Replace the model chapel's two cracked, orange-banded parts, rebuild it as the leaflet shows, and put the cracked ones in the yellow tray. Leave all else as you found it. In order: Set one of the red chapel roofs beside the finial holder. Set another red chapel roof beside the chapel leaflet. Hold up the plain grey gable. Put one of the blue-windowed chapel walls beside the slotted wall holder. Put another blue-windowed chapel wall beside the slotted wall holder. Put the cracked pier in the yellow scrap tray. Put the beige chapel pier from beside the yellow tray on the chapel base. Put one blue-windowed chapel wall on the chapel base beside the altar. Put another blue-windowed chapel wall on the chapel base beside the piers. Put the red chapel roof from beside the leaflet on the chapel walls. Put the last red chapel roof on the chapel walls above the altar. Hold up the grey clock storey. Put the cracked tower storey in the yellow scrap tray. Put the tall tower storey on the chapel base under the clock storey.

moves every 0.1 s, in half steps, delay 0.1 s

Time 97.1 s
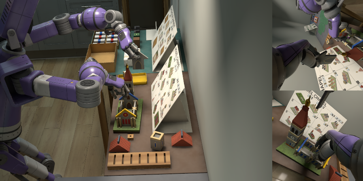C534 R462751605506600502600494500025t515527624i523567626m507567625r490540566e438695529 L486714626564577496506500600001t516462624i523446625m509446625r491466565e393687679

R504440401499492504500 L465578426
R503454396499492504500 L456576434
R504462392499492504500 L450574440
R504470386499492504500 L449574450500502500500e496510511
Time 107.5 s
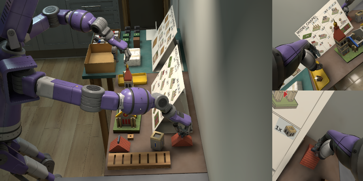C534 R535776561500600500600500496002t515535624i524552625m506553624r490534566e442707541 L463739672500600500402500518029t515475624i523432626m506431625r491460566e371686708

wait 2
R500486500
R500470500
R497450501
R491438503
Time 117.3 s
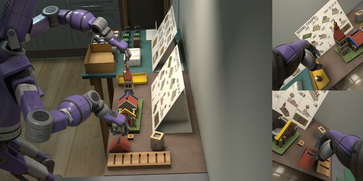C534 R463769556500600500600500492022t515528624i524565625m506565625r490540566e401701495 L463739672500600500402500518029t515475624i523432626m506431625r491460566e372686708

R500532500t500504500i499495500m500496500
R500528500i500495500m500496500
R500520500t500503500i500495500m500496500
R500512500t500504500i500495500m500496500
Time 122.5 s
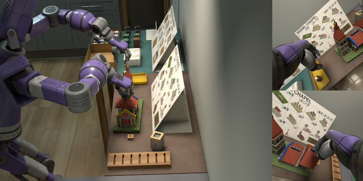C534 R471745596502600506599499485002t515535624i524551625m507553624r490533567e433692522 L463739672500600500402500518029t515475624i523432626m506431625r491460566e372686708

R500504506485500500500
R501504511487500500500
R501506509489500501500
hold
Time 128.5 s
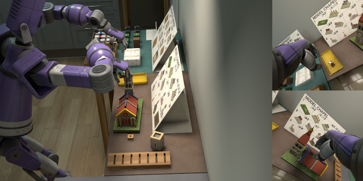C534 R467739621502600496600498502026t515526625i524567625m507567625r490540566e454688548 L458739702500600500400500501029t515475624i523432626m506431625r491460566e362686722

R512506489502490501500 L502502494492500500500t500509500i500491500m500491500
R522512482504486501500 L507504485485500500500t500514500i500486500m500486500
R528514477505482504500 L510508476480502502500t500517500i500483500m500484500
R525512481505484504500 L516510463474502502500t500513500i500487500m500488500
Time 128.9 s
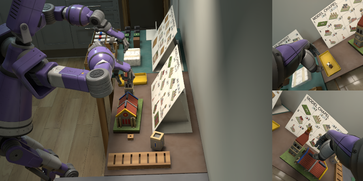C534 R471741618501600498599499511026t515526625i524567625m507567625r490540566e450691540 L459740699500600491400500501056t515488624i523418626m506418626r491460566e362688722

R519508485504488501500 L519514452470502501500
R509504492502494501500 L525516441466502500500
L525520433462502501500
L527522427460502502500e530544478
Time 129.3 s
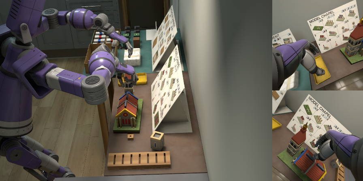C534 R473742616500600500599500517026t515526625i524567625m507567625r490540566e447693536 L464743687498595468400499503070t515496624i523411626m506411626r491460566e367696719

L530522425460502502500
L530522424460502500500
L528526425462502501500
L525524426462502501500
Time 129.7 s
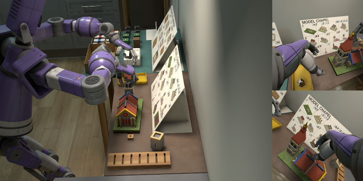C534 R473742616500600500599500517026t515526625i524567625m507567625r490540566e447693536 L470747670497582443400499505070t515496624i523411626m506411626r491460566e374707713

L525526426460502502500
L520524437464502501500
L515526444466502502500
L509524457475502500500
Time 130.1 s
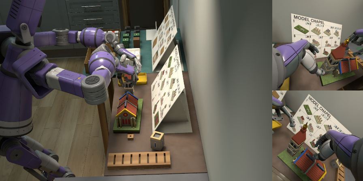C534 R473742616500600500599500517026t515526625i524567625m507567625r490540566e447693536 L474751656494564424400499507070t515496624i523411626m506411626r491460566e379719704

L504522466481500500500e507528479
L501520471
L499516477
L499510483
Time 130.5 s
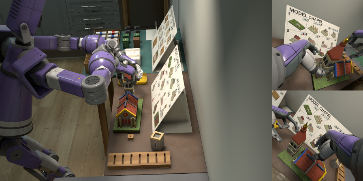C534 R473742616500600500599500517026t515526625i524567625m507567625r490540566e447693536 L474755650494557418400500507070t515496624i523411626m506411626r491460566e380723701

hold
hold
L499500502
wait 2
L497506491498502499500t500494500i500503500m500505500
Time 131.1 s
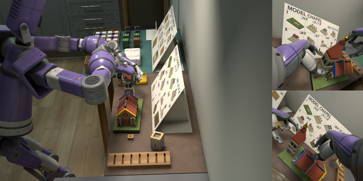C534 R473742616500600500599500517026t515526625i524567625m507567625r490540566e447693536 L474756649494558418400500507070t515496624i523411626m506411626r491460566e380724701

L496514480
L495524469i500503500m500505500
L496526465t500495500i500503500m500505500
L496526465t500495500i500504500m500505500
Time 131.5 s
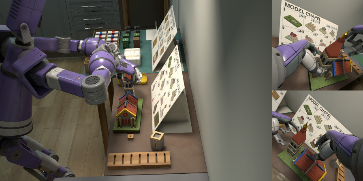C534 R473742616500600500599500517026t515526625i524567625m507567625r490540566e447693536 L474758645493557418400500508061t515491624i523413626m506416626r491460566e380726700

L498522468m500505500
L499514477t500496500i500504500m500505500
L498510485t500496500i500504500m500506500
Lt500496500i500504500m500506500
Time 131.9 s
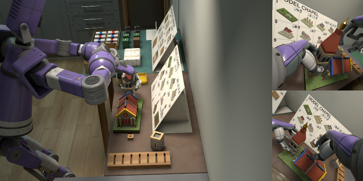C534 R473742616500600500599500517026t515526625i524567625m507567625r490540566e447693536 L473763638493557418400500508050t515485624i523418626m506423626r491460566e380729697

L501502498t500496500i500505500m500506500
Lt500501500i500505500m500503500
Li500506500m500500499
Li500506500
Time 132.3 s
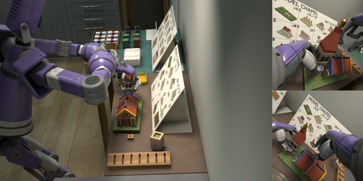C534 R473742616500600500599500517026t515526625i524567625m507567625r490540566e447693536 L473763638494557418400500508043t515484624i523423626m506427626r491460566e380729697

Li500506500
Lt500499500i500502500
Lt501488499i500506499m500505499r500499499
Lt501477495i499511497m500510497r500500497
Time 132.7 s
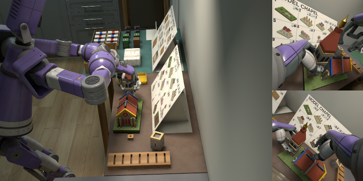C534 R473742616500600500599500517026t515526625i524567625m507567625r490540566e447693536 L473763638494557418400500508043t515485624i524428626m506427625r491460566e380729697

Lt502470493i498515496m500513496
Lr500504499
hold
Li499515496r500503501
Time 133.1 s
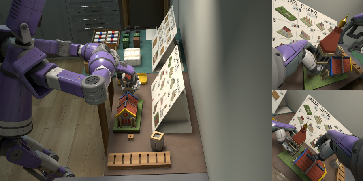C534 R473742616500600500599500517026t515526625i524567625m507567625r490540566e447693536 L473763638494557418400500508038t515482624i523429626m506428625r491461563e380729697

Lr500503502
hold
Lm499512496r500502502
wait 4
L500498500
L500494500
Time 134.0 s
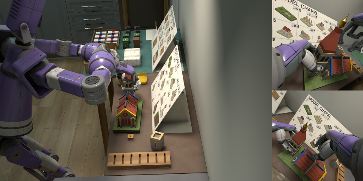C534 R473742616500600500599500517026t515526625i524567625m507567625r490540566e447693536 L473763638493557418400500508038t515482624i524429626m506428625r491466567e380729697

L500488500
L500484500
L500480500
L500478500
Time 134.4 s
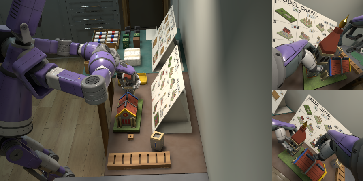C534 R473742616500600500599500517026t515526625i524567625m507567625r490540566e447693536 L473761638494557418400500508038t514482624i524429625m506428625r491466567e380727698

L500482500
L500488500
hold
L500496500
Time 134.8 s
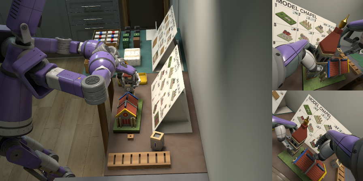C534 R473742616500600500599500517026t515526625i524567625m507567625r490540566e447693536 L473758638494557418400500508038t514482624i524429625m506428625r491466567e381726699

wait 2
Rt500495500i500504500m499505500 L500496500
Rt500490500i500510500m499511500 L497492501
Rt500485500i500515500m500515500 L492486504
Rt500483500i500517500m500516500 L486484510e488486524
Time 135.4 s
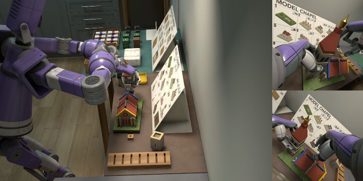C534 R473742616500600500599500517040t515520625i524574626m506574625r490540566e447693536 L473757638494557418400500508038t514482624i524429625m506428625r491466567e380725700

Rm500511500 L476486518e479486533
L467490525
L457492530
R501502503 L449494534
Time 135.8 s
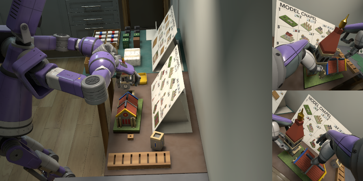C534 R473742616500600500599500517067t515506625i524588626m506588625r490540566e447693536 L469755641494557418400500508038t514482624i524429625m506428625r491466567e376724705

R500506513500504500500 L441498540
R499512525500508500500 L435500547
R499520542500514500500 L432502550e433498548
R501530557500516500500 L428502551e429498547
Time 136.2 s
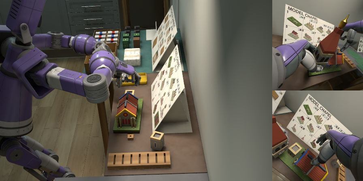C534 R473743619500600500599500513068t515505625i524588625m506588625r490540566e451692542 L455754650494557418400500507038t514482624i524429625m506428625r491466567e362724717

R501542571500520500500 L426502550e426500542
R499550577500522500500 L428506551e423504537
R499552563500520500500 L433504548e428502528
R500558540500516500500 L433506546e430502524
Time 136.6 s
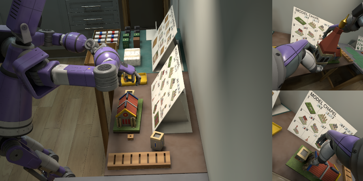C534 R473752634500600500600500499068t515505625i524588625m506588625r490540566e459692562 L441755660494557418400500507038t514482624i524429625m506428625r491466567e346724725

R500550519501510498500 L441502540e436500518
R500538506 L449504534e445500514
R500520500 L457502530e453498510
L463504526
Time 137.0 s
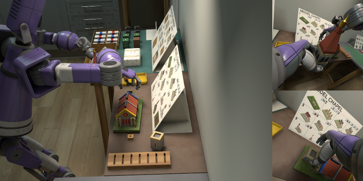C534 R473761638500600500600500493068t515505625i524588625m506588625r490540566e461695567 L429756668494557418400500507038t514482624i524429625m506428625r491466567e334724728

R500500500500500500500 L471502520
L479502514
L489500507
L497500503
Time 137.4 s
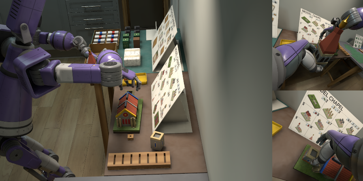C534 R473762637500600500600500493068t515505625i524588625m506588625r490540566e461695567 L423757672494557418400500508038t514482624i524429625m506428625r491466567e329724729

hold
hold
R501512498i500498500m500497500
R501528496t500502500i500495500m500495500
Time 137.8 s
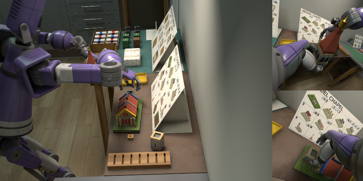C534 R473762638500600500600500493068t515505625i524588625m506588625r490540566e461696567 L423757672494557418400500508038t514482624i524429625m506428625r491466567e329724729

R501538496500502500500m500495500
R501538498t500502500i500495500m500495500 L500498500
R500532500t500502500i500495500m500495500
R499526497t500502500i500495500m500495500
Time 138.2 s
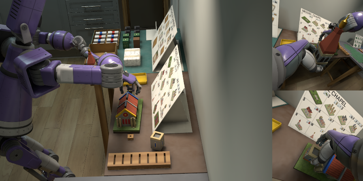C534 R474768637500600500600500492061t515507625i524583625m506583625r490540566e461698568 L423757672494557418400500508038t514482624i524429625m506428625r491466567e329724729

R500514500t500502500i500495500m500495500
R500508500t500503500i500495500m500495500
Ri500495500m500495500
Rt500503500i500495500m500495500
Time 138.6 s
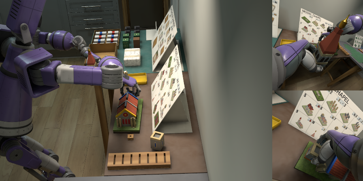C534 R474772637500600500600500492051t515509625i524576626m506575625r490540566e461700568 L423757672494557418400500508038t514482624i524429625m506428625r491466567e329724729

Rt500504500i500495500m500495500
Rt500504500i500497500m500500499
Rt500501500i499500500
Rt501511499i499494499m500494498r500500499
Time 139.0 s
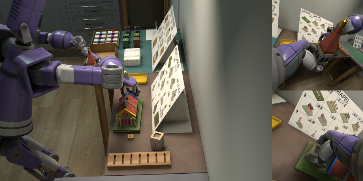C534 R474772637500600500600500492046t515512625i524573626m506573626r490540566e461700568 L423757672494557418400500508038t514482624i524429625m506428625r491466567e329724729

Rt501516498i499491498m500490498r500495499
hold
Rr500496499
Rr500497501
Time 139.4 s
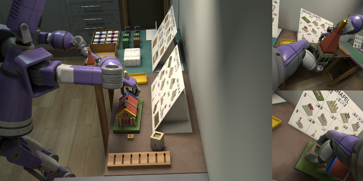C534 R474772637500600500600500492043t515514625i524572625m506572625r490536566e461700568 L423757672494557418400500508038t514482624i524429625m506428625r491466567e329724729

hold
Rr500498502
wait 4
R498492499
R498482499
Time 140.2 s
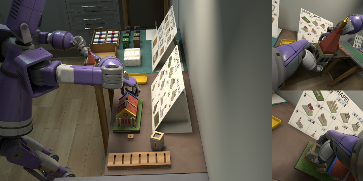C534 R474772637500600500600500492043t515514625i524572625m506572625r491533567e461700568 L423757672494557418400500508038t514482624i524429625m506428625r491466567e329724729

R500470500e499480496
R499464502
R503452511
R504448526
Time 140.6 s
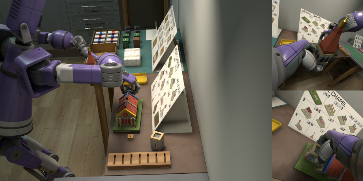C534 R474765638500600500600500492043t515513625i524572625m506572625r491533567e461696568 L423757672494557418400500508038t514482624i524429625m506428625r491466567e329724729

R509450551
R511458571
R512466588
R514474597
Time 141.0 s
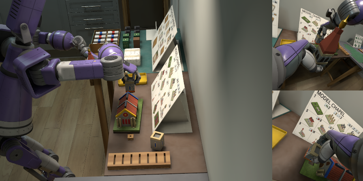C534 R476756651500600500600500492043t515513625i524572625m506572625r491533567e462693580 L423757672494557418400500508038t514482624i524429625m506428625r491466567e329724729

R515480605
R516488603500500500500
R515492605
R516498603
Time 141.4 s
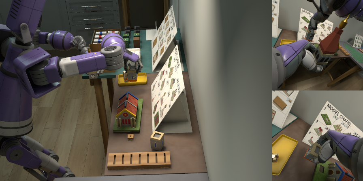C534 R479753669499600499600501492043t515513625i524572625m506572625r491533567e461692595 L423757672494557418400500508038t514482624i524429625m506428625r491466567e329724729

R516504603
R515512599
R512520588
R510530574
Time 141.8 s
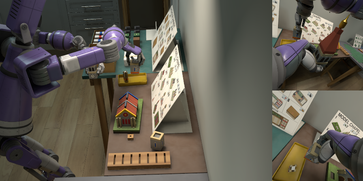C534 R482756692499600499600501492043t515513625i524572625m506572625r491533567e452695620 L423757672494557418400500508038t514482624i524429625m506428625r491466567e329724729

R508538549
R506544527
R503540509
R501528503
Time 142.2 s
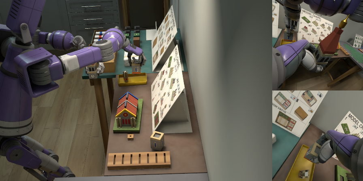C534 R483763700499600499600501492043t515513625i524572625m506572625r491533567e447700628 L423757672494557418400500508038t514482624i524429625m506428625r491466567e329724729

R501514498
hold
hold
hold
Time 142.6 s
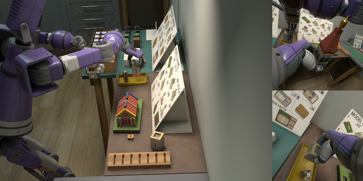C534 R483766700500600500600500492043t515513625i524572625m506572625r491533567e446702628 L423757672494557418400500508038t514482624i524429625m506428625r491466567e329724729

R503510499497500501500
R503522499496500501500
R503532499
R503532499498500499500
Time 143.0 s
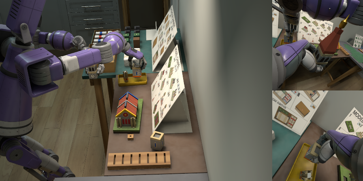C534 R483770699500600498600500492043t515513625i524572625m506572625r491533567e445704630 L423757672494557418400500508038t514482624i524429625m506428625r491466567e329724729

R500526500
R498520499
R500512500
R502506501500500500500
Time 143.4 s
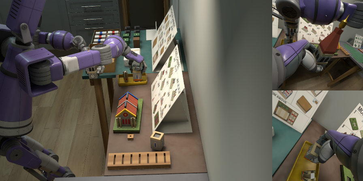C534 R484775699500600497600500492043t515513625i524572625m506572625r491533567e444707630 L423757672494557418400500508038t514482624i524429625m506428625r491466567e329724729

R500502500
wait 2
R500504500t500511499i499494499m500494499
Rt500504500i500498500m500498500
Rt500499500i500501500m500501500
R498502499t500499500i500501500m500501500
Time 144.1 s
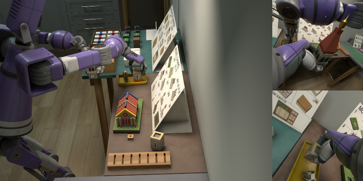C534 R484775699500600497600500492044t515512625i524572625m506572626r491533567e444707631 L423757672494557418400500508038t514482624i524429625m506428625r491466567e329724729

R498498499t500498500i500502500m500502500
R500492500t500498500i500502500m500502500
R500480500t500495500i500507500m500507500r500501500
R500468500t500491500i500513500m500514500r500504499
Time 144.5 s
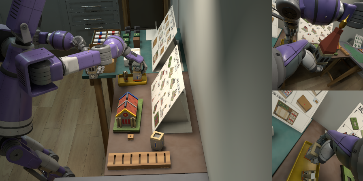C534 R483774699499600497600500492048t515511625i524574625m507574626r491533567e444707630 L423757672494557418400500508038t514482624i524429625m506428625r491466567e329724729

R502456501t500494500i500512500r500505499
R500450500t500498500i500508500r500505499
R502450488500502500500t500501500
R505456472500504500500
